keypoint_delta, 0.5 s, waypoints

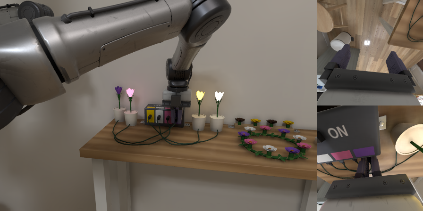R 63 263 743, 0 100 -1, 98 0 -18, 10. L -357 100 703, 0 100 0, 98 0 -18, 94. Base. Camera 310, 0 28 96, 100 0 0

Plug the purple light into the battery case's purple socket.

R502498512510500499492500502 L500500501 B500500500
